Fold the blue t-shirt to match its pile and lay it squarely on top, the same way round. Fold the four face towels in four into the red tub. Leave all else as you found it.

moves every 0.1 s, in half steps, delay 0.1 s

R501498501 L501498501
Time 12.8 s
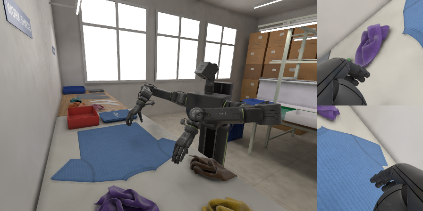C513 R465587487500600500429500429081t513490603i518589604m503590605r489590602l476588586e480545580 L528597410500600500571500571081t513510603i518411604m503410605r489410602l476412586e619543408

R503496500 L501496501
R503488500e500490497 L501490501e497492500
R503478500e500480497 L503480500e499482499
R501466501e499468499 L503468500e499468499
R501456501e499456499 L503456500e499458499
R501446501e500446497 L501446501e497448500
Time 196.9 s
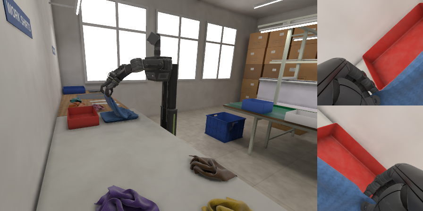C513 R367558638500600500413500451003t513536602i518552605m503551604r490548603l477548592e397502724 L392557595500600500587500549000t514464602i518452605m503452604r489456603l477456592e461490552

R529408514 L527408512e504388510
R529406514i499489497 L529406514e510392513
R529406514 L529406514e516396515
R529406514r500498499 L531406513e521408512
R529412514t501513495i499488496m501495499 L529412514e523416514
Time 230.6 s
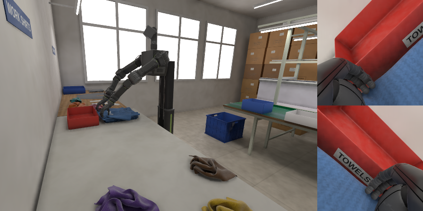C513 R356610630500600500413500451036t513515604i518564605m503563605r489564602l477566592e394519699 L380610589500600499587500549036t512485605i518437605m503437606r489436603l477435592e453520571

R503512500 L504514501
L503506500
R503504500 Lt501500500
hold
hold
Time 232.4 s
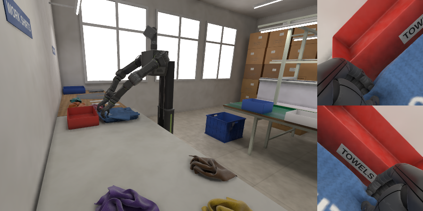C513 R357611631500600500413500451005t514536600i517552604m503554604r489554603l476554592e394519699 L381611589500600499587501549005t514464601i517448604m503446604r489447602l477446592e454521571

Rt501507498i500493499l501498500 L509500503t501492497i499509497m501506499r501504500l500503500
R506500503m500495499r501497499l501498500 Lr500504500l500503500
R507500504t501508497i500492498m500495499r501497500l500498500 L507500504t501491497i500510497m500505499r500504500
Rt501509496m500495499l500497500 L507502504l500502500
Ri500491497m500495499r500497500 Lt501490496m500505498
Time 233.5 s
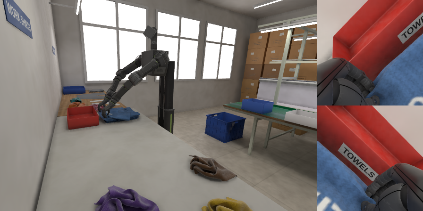C513 R358611631500600499413499451002t514536601i518550604m503551604r489548603l477548592e394519700 L382611590499600499587501549001t514464602i518450605m503450605r489454602l477453592e454521570

Rt501511495l500499500
Ri499491497r500498499 Li499511496m501506498
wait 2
Lt501487495m500506498
hold
Ri500490497 Li499512496r500501500
Lt501487494m500507497r500502500l500501500
Rt501512495m501494498
Rr500498500l500499500 Li500513495
hold
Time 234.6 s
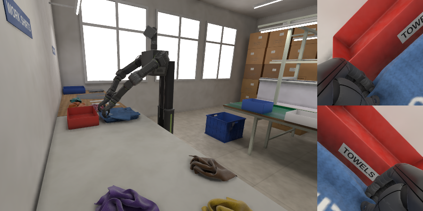C513 R358611632500600499413499451001t514536602i518550605m504550605r489546603l477546592e394519700 L383611590499600499587501549000t514463602i518450606m503451605r489456602l476456592e454521570

Rt501513495
hold
hold
Ri499489496m500494498
Rt501513494l500499500
Rr500498500
Ri500489496
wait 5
R504492501 L504492501e494490497
R506482503 L506482503
R506472503 L506474503
R506466503t501514494m500494498 L506468503
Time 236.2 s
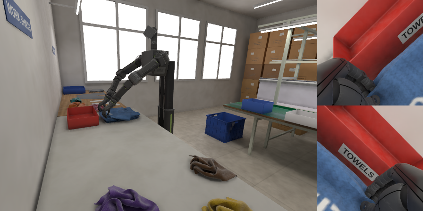C513 R359609632500600500413500451001t514536602i517550605m503549605r489545603l477545592e394518701 L383609590500600499587501549000t514463602i518450606m503452605r489457602l476456592e454519568

R506460503 L506462503
R506456503 L506454503
R509450503m501494498r500499499 L509448503
R510444504i499488496l500499500 L509442503e498466470
R513438504 L511438505e497460469
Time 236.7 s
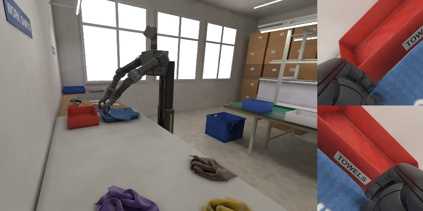C513 R359601632500600499413500451001t514536602i517550605m503549605r489544602l477545592e392514706 L384601591499600499587501549000t514463602i518450606m503452605r489457602l476456592e454514563

R514432505r500499500 L513432504e498458468
R516426507t501515493m500494497 L516428507e501458467
R517420508 L519420507e502454466
R519410510 L519412510e502448466
R519402510e489448531 L520404508e502444466
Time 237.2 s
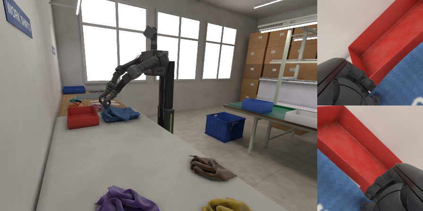C513 R362587634500600499413499451000t514536603i517549605m503548605r489543602l477545592e390506713 L386587592499600499587501549000t514463602i518450606m503452605r489457602l476456592e454505556

R521396509e491444533 L521396509501500499500e504442467
R523392511 L523392511e505438469
R524390512 L524390512e502428472
R524390512 L524390512e494414483
R524392512 L524390512500500500500e489396492
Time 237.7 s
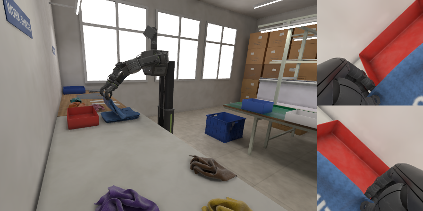C513 R366564636500600499413499451000t514536603i517549605m503547605r489543602l477545592e389495720 L390564595500600500587500549000t514463602i518450606m503452605r489457602l476456592e454491550

R523390511 L523390511
R521392509 L521392509e493372504
R520390508 L519392510e496360516
R516390507 L517390508e501352525
R516392507 L516392507e514376517
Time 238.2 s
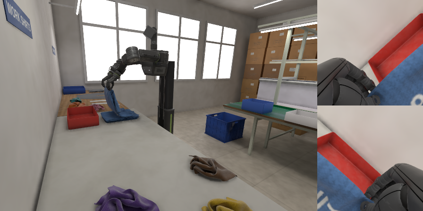C513 R370542638500600499413499451000t514536603i517549605m503547605r489543602l477545592e390486726 L394542597499600500587501549000t514463602i518450606m503452605r489457602l476456592e453466551

R514394505 L514392505e522394515
R513396504e500450506 L513394504e527402515
R511398503e500440503 L511396503e530412515
R510404501e501434501 L509404503e531430511
R509430503e503450500 L507432501e523456505
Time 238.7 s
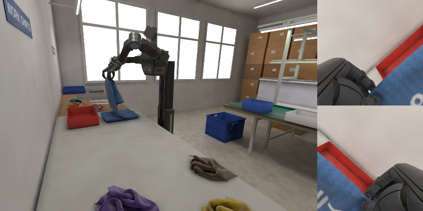C513 R372521639500600499413499451000t514536602i517549605m503547605r489543602l477545592e391475728 L396521598499600500587500549000t514463602i518450606m503452605r489457602l476456592e459446553

L504462501
hold
R501496499
hold
hold
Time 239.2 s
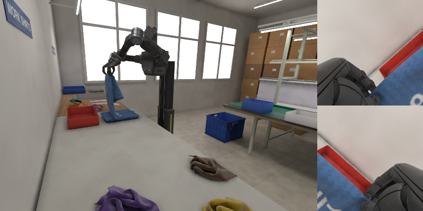C513 R372516640500600500413500451000t514536602i517549605m503547605r489543602l477545592e391471728 L396516598500600500587500549000t514463602i518450606m503452605r489457602l476456592e460443554

hold
hold
R507498498 L507498498
hold
hold
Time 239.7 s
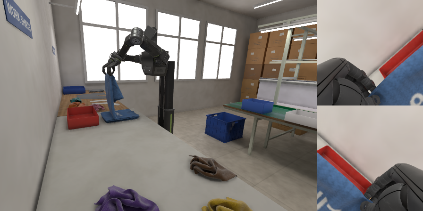C513 R372516640500600500413500451000t514536602i517549605m503547605r489543602l477545592e391471728 L396516598500600500587500549000t514463602i518450606m503452605r489457602l476456592e461443554

hold
hold
hold
R503496500
B498503500
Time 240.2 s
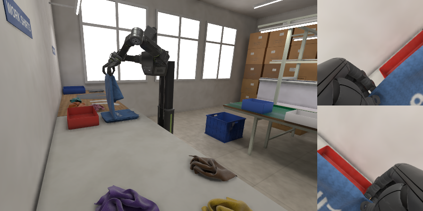C513 R372516640500600500413500451000t514536602i517549605m503547605r489543602l477545592e391471728 L397516598500600500587500549000t514463602i518450606m503452605r489457602l476456592e461443554

B496509500
B492515500
B489521500
B486527500
B484533500
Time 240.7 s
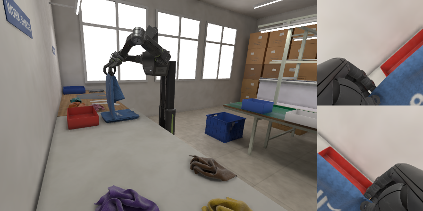C513 R380516634500600499413500451000t514536602i517549605m503547605r489543602l477545592e399471722 L404516593500600500587500549000t514463602i518450606m503452605r489457602l476456592e469443548

B481538501
B478543501
B476547500
B474551500
B472555501
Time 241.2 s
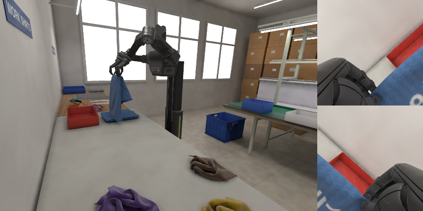C513 R401516620500600500413500451000t514536602i517549605m503547605r489543602l477545592e420471708 L426516579500600500587500549000t514463602i518450606m503452605r489457602l476456592e490443534

B470559501
R506498497 B468562500
B467564500
B466566501
B466567501
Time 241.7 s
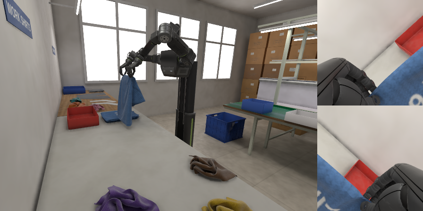C513 R429516602500600500413500451000t514536602i517549605m503547605r489543602l477545592e450471688 L453516560500600500587500550000t514463602i518450606m503452605r489457602l476456592e521443514

B465568501
B465568500
B466568500
B466567501
B467566501
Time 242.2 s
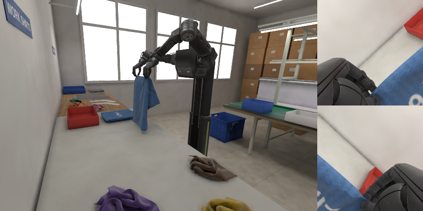C513 R462516580500600500413500450000t514536602i517549605m503547605r489543602l477545592e483471666 L486516539500600500587500550000t514463602i518450606m503452605r489457602l476456592e554443492

B467564501
B469561500
B470558500
B472554500
B474551501
